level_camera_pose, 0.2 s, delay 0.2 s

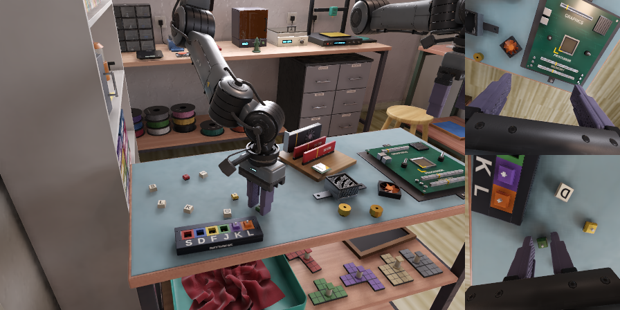R 63 454 558, 0 100 0, -68 0 74, 27. L 499 255 666, 0 100 0, 90 0 43, 94. Base. Camera 472, 0 50 87, 100 0 0
R516613390500600500432500574027 L625564416500600500590500543094 B500500500

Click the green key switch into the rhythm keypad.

R516613390500600500432500574000
